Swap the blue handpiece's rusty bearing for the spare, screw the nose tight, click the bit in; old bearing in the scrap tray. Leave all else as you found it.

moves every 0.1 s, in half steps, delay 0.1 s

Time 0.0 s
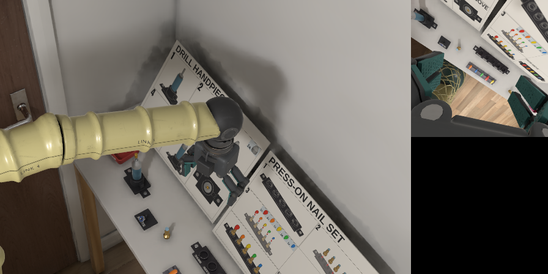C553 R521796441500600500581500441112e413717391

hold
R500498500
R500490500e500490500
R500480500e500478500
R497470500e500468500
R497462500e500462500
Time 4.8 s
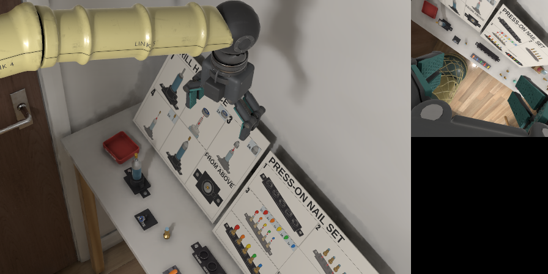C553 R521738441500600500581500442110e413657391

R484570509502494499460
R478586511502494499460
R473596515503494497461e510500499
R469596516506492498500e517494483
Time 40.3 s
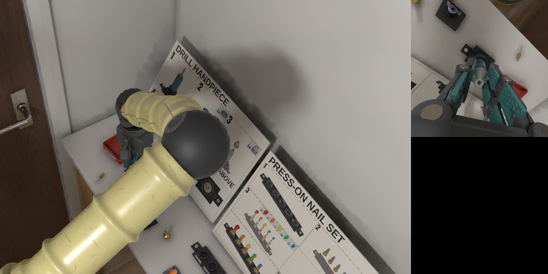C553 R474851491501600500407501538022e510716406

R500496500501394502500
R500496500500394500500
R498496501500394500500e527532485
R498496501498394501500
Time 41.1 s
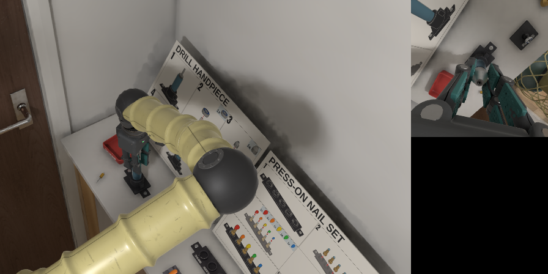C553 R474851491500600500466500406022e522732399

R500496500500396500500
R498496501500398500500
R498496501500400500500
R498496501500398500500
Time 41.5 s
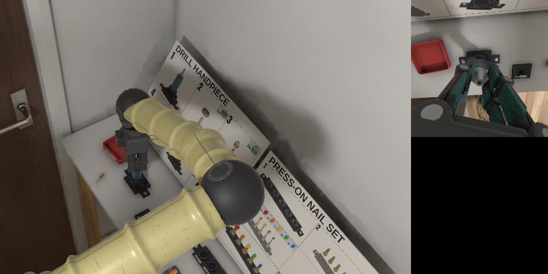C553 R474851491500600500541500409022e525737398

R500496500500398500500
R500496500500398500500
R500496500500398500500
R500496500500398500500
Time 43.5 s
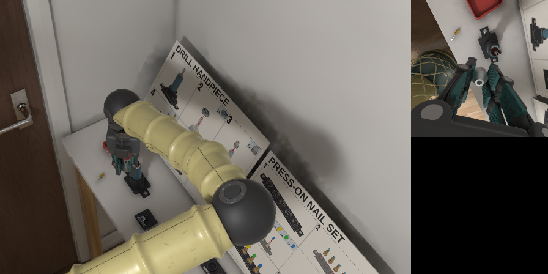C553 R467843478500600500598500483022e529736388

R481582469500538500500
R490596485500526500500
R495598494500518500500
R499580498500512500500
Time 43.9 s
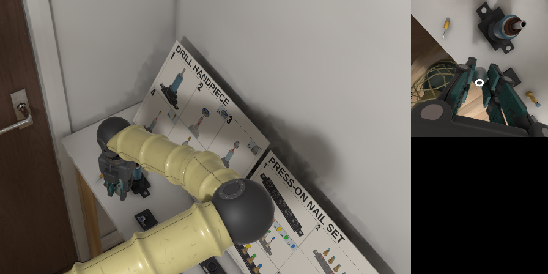C553 R464863474500600500592500461022e529744394

R500558500500508500500
R500536500
R500522500
R500510500
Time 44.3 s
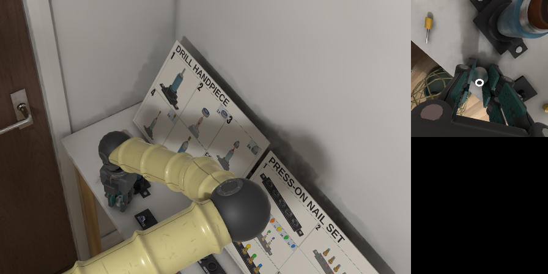C553 R464872474500600499591500458022e529749397

hold
hold
R498500501500500500511
hold
hold
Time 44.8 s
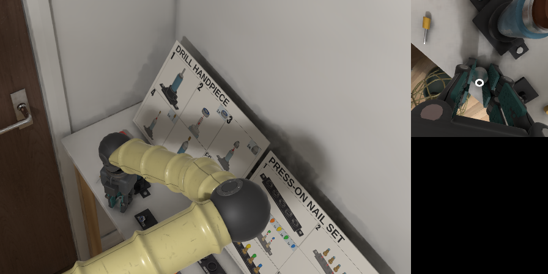C553 R464872474500600500591500458030e529749397

hold
hold
hold
R500478500
R499454498
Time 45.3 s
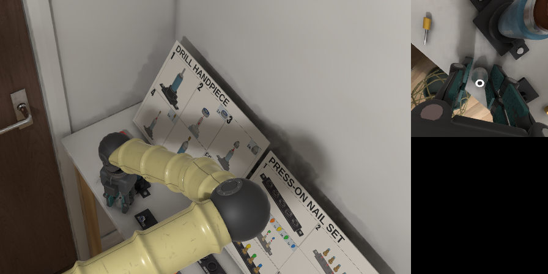C553 R464871474500600500591500458034e529748397

R499424498
R500406500500496500492
R505400509500480500500
R508408519500460500500
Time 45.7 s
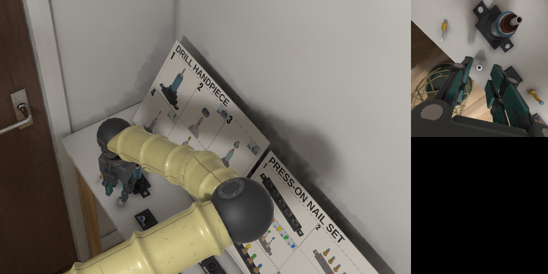C553 R465852475500600501593500464026e529738390

R514432525498444501500
R517456533498436501500
R528472547500440500500
R534480558499450498500
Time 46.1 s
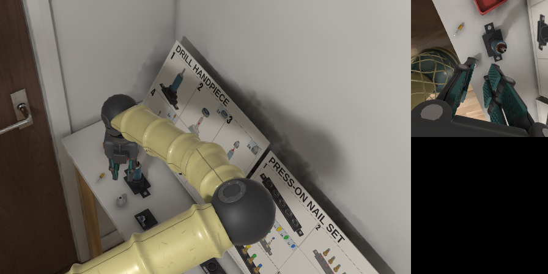C553 R469841482500600500600500507026e528736389

R531496555500470500500
R524514543
R515534524502498499500
R505544509
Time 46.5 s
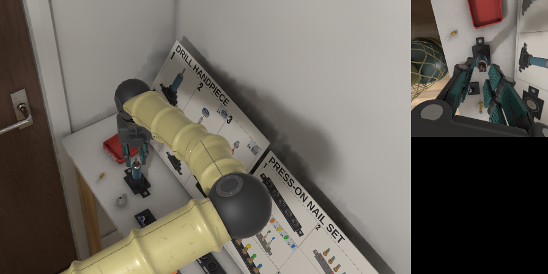C553 R474843491500600500598500520026e527739394

R498542501
R499530498
R500514500
hold
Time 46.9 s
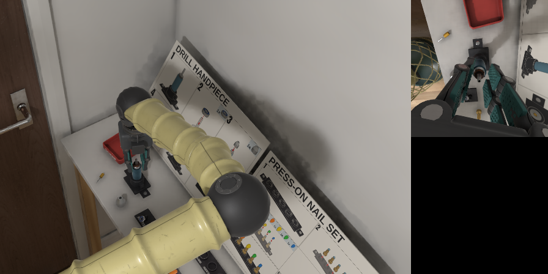C553 R475850491500600500598500520026e528743396

hold
R499500498500500500474
hold
hold
hold
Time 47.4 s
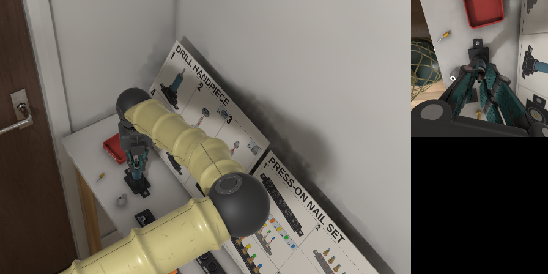C553 R474850491500600500598500520012e528743396

hold
hold
R498486501
R497474500
R499470498
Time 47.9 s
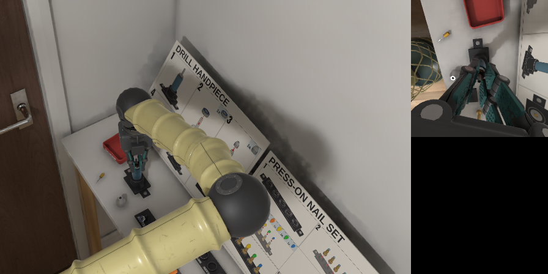C553 R474848491500600500598500520012e528741395

R500470500
R498464501
R497462505500504500500
R490474519500514500500
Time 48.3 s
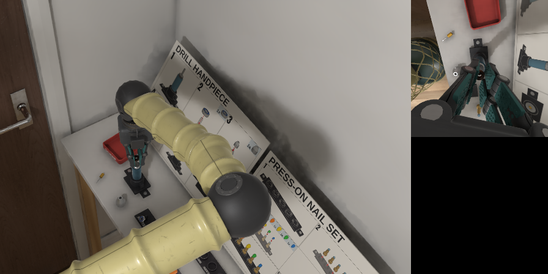C553 R474841492500600500598500520012e527738393

R483490536500524500500
R470510557497542500500
R462524575500556500500
R460542579502564499500
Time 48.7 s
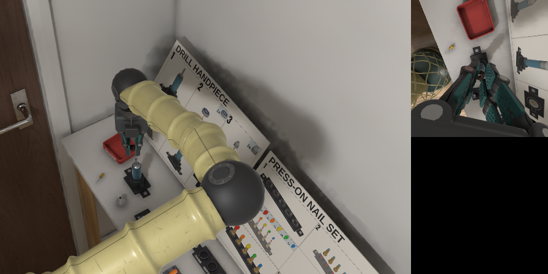C553 R470841501500600499600500496012e521737406

R465554573502568499500
R470568563502566499500
R475576553503562500500
R482570534503548500500
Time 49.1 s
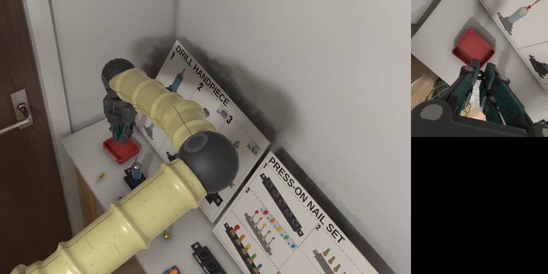C553 R462853516500600499586499449012e511744422

R492556515503530500500
R498530504503514500500
R500510500500504500500
hold
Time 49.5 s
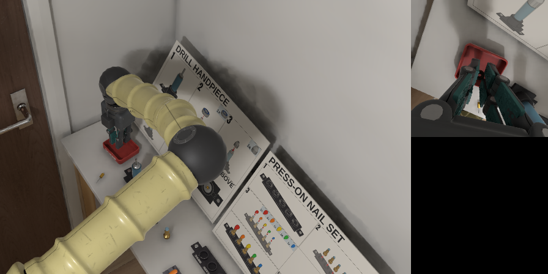C553 R461863519500600500574500433012e509748426

hold
R500514497
R500528497
R500534497
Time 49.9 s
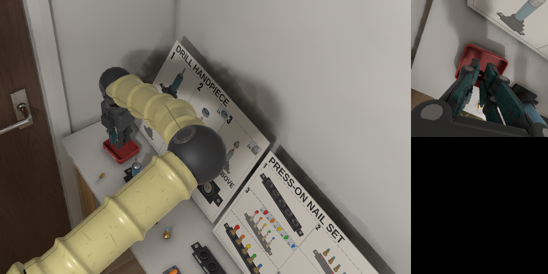C553 R461865519500600500574500433012e509749427

R500530500
R500524500
R500516500500500500510
R500508500500500500509
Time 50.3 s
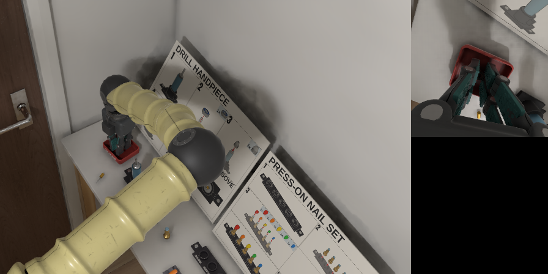C553 R461871519500600500574500433012e509753428

hold
hold
hold
hold
R499478498
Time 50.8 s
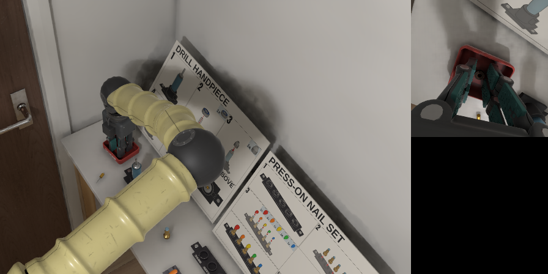C553 R461872519500600500574500433021e509753428

R499452498500500500505
R502428493
R504416483
R509408471500504500500
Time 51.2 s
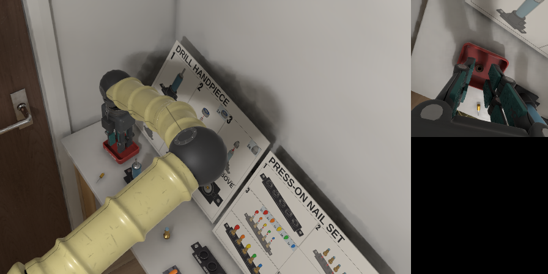C553 R461860518500600500574500433026e511745423

R513410457500508500500
R519424436500514500500
R526444417498522501500
R531464404498526501500
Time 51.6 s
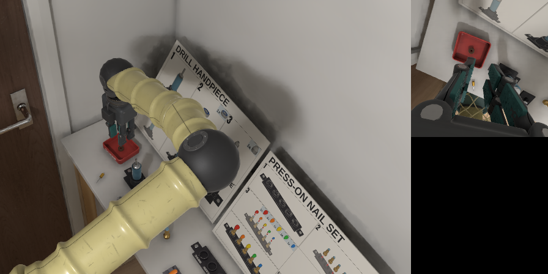C553 R465843507500600501569500427026e517733408

R533480400497528500500
R533494398497530500500
R533506398497530500500
R533520400497528500500
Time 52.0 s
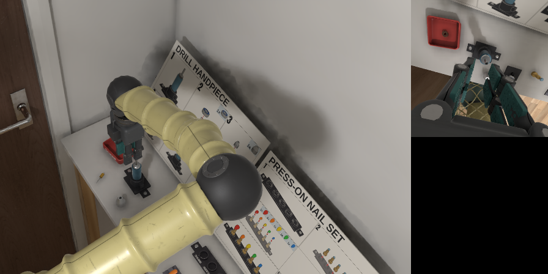C553 R472839485500600501552501414026e525727389

R531532404498526501500
R526550417498522501500
R522564434499516498500
R513580457499510498500
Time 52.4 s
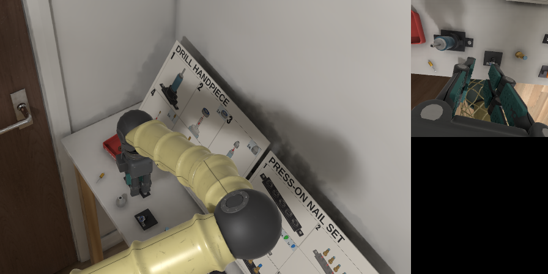C553 R478847466500600501536501407026e531730376

R506586476
R504572489
R502548496
R500522497
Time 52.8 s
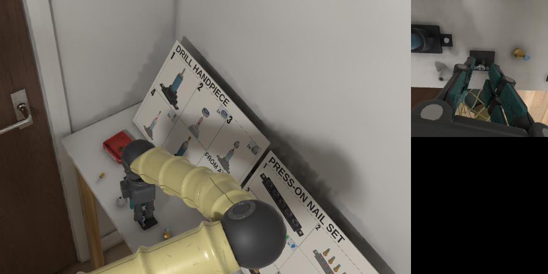C553 R480864461500600500533500406026e532737379

R499506498
hold
hold
R489506496500494500500
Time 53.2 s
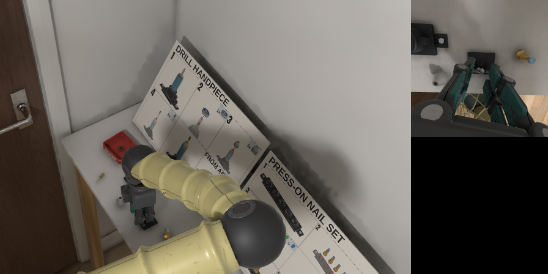C553 R480865461500600500533500406026e533738379

R478512490500490500500
R478516490500490500500
R486516493500494500500
R492518497
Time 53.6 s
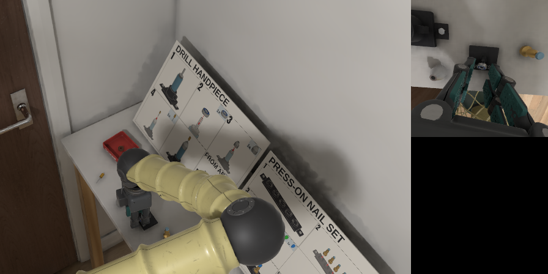C553 R476868459500600500539500408026e532739381

R497516500500498500500
R500510500
hold
hold
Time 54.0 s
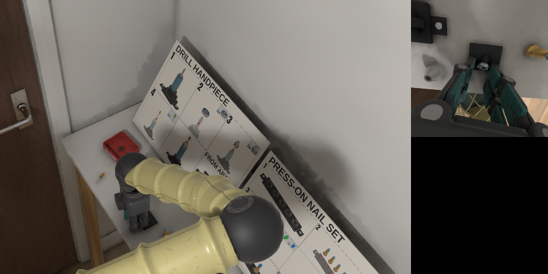C553 R476871459500600500540500408026e532740382

R497498500500500500474
hold
hold
R500500500
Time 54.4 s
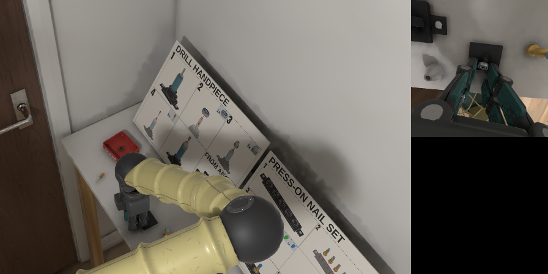C553 R475871459500600500540500408016e532740382

hold
hold
R487494490500494500500
R473490481500488500500
R464494473500478500500
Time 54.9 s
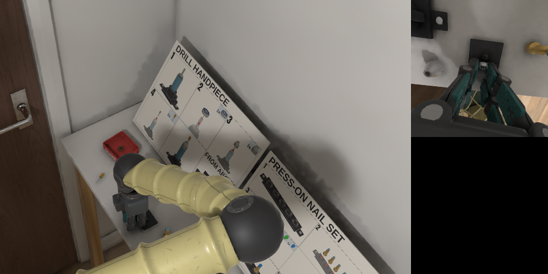C553 R473870457500600500544500410016e532739382

R462502472500474500500
R472510479500482500500
R482514489498492501500
hold
